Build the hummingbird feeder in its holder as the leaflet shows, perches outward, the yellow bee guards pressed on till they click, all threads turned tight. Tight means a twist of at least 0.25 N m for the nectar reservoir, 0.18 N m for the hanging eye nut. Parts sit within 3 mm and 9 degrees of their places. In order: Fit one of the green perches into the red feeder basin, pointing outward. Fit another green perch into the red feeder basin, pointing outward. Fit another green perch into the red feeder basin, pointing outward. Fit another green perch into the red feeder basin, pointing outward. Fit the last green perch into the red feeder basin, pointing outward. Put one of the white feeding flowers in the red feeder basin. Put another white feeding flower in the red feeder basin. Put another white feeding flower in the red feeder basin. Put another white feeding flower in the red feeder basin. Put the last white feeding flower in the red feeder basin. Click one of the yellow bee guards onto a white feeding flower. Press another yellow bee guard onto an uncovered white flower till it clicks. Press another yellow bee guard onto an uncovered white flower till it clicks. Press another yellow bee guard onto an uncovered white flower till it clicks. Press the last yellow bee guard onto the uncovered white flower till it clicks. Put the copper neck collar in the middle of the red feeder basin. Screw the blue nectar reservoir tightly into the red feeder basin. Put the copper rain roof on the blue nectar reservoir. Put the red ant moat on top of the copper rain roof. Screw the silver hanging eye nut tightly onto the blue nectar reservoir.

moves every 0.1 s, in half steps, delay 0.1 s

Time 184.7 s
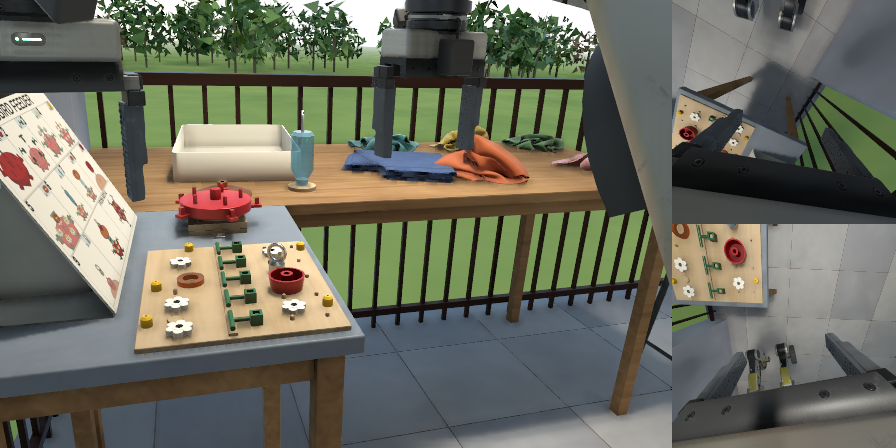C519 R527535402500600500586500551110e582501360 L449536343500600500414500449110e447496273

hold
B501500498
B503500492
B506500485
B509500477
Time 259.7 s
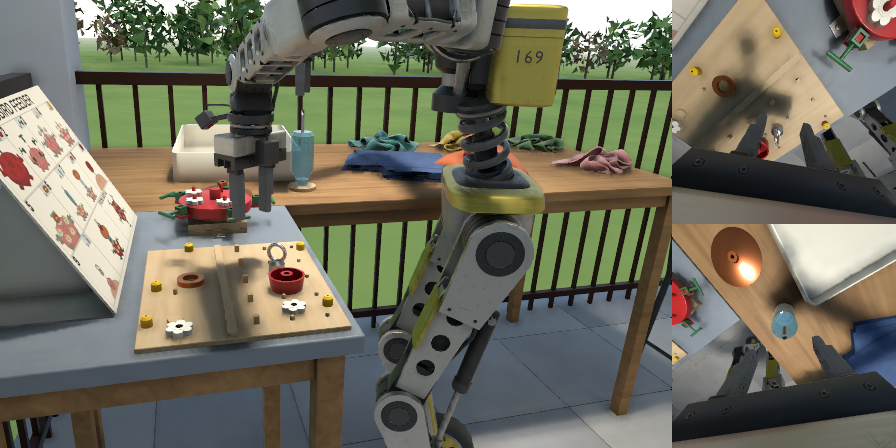C519 R481536580500600500510500600076e534474629 L471573452500600500562500579047e501494395

L549500396499512498500
L549502396499510498500
L549502400499510498500
L546504405500510500500
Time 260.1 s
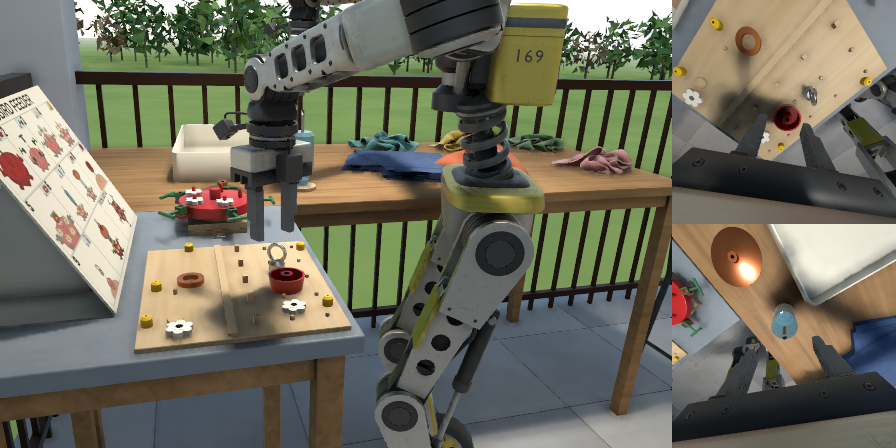C519 R481536580500600500510500600076e533473629 L481573430500600500568500573047e526496381

L537516421499510498500
L530532440499506498500
L516540466497504499500
L507540486498502501500
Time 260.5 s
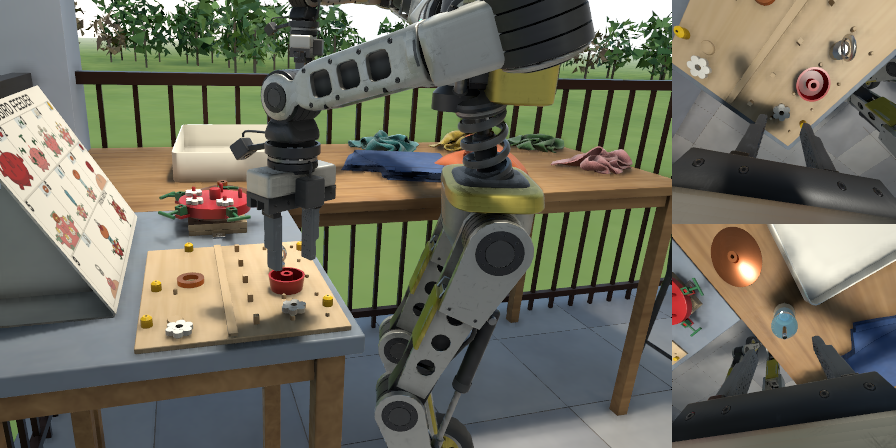C519 R481536580500600500510500600076e534473629 L489577415500600500572500569047e546498378

L501526497
hold
hold
hold
L500522500
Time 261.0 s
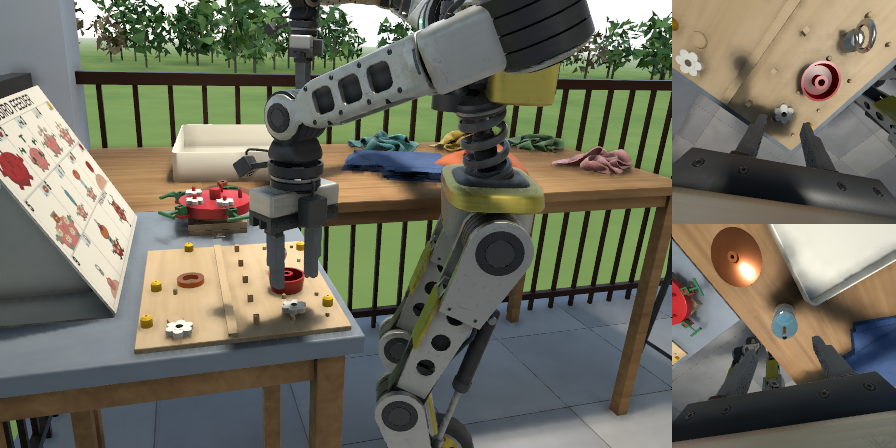C519 R481536580500600500510500600076e533473629 L489582414500600500573500568047e545498378

L499542498500502500500
L500550500
L500544500
L500528500
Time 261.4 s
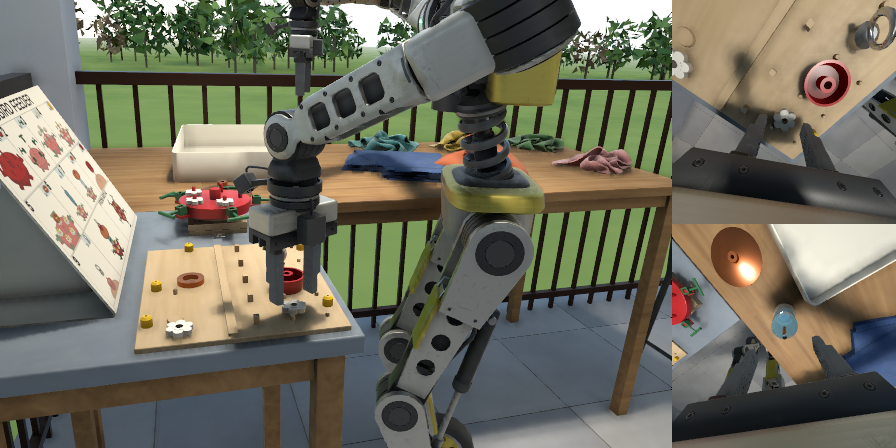C519 R481536580500600500510500600076e533473629 L489589414500600500573500568047e541498378

hold
hold
L500500500500500500460
L500500500500500500460
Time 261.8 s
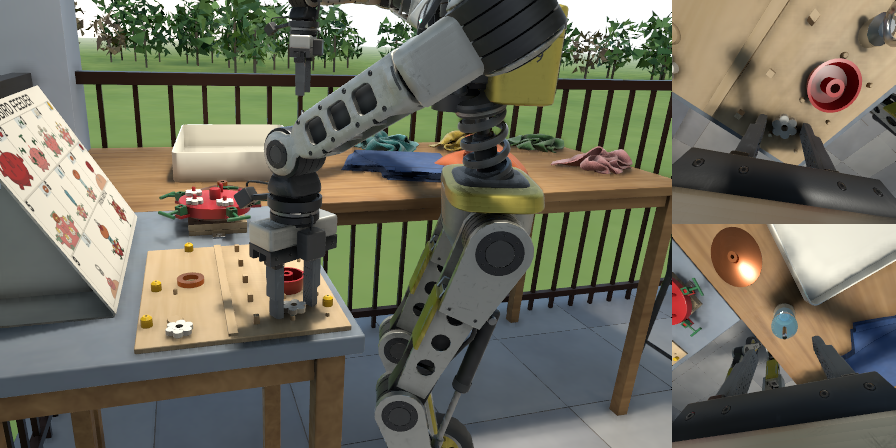C519 R481536580500600500510500600076e533473629 L489593414500600500574500568047e539498379

L500500500500500500466
hold
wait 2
L499476503500502500500
L497452507500504500500
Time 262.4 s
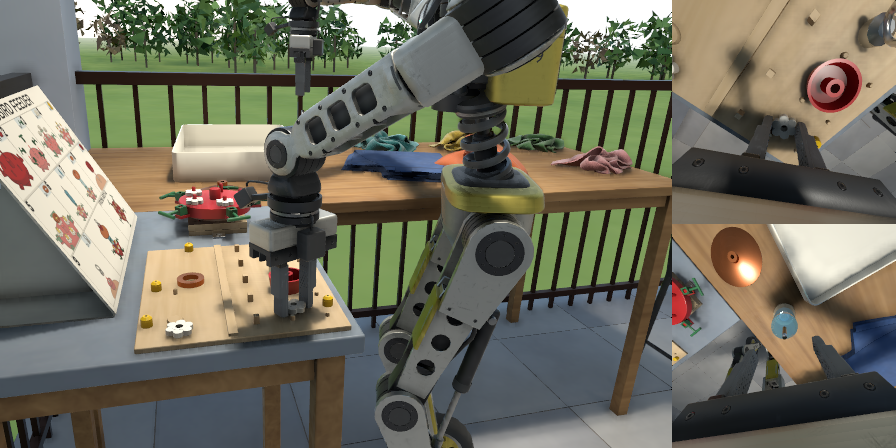C519 R481536580500600500510500600076e533473629 L489593414500600500574500568032e539498379

L490438525500514500500
L482436550500526500500
L473450575499540498500
L468470593499550498500
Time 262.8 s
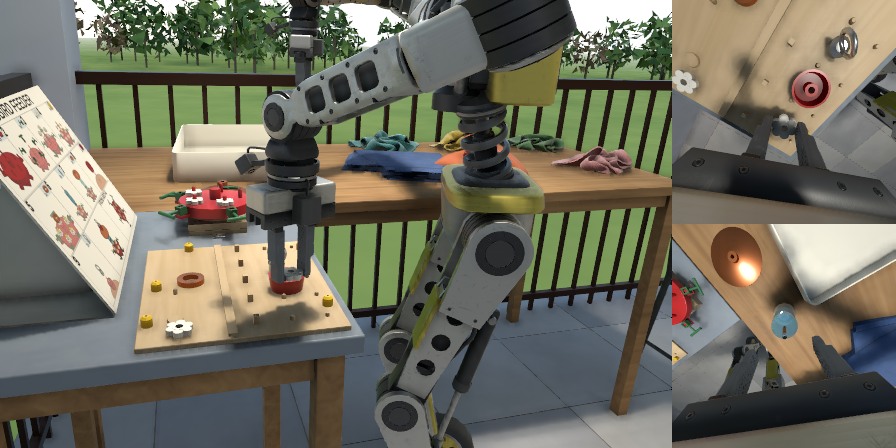C519 R482536580500600500510500600076e533473629 L487580419500600500580501560032e540498379

L463482603502556499500
L461484607502558499500e384490543
Re502496499 L460484610500558500500e383484555
L460484610501558502500e390486565
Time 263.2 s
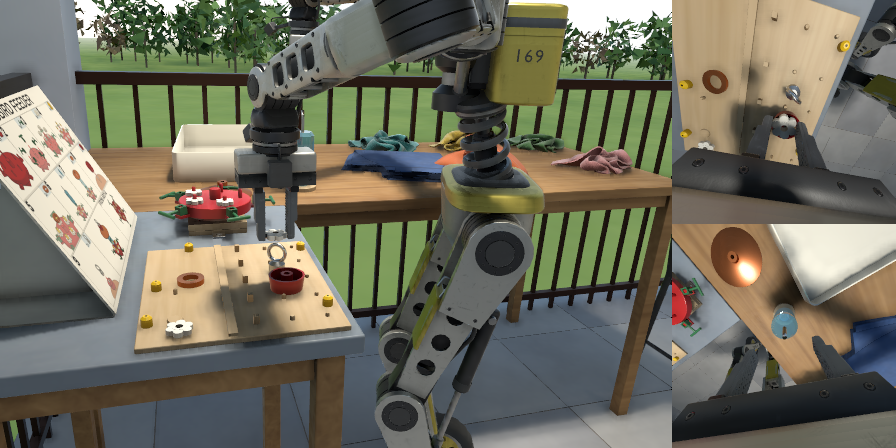C519 R481536580500600500510500600076e533473629 L479575441501600499597499523032e518497385

L461484607501558502500e403492571
L462482609502558499500e410490578
L462484609502558499500e416490591
L460482610501558502500
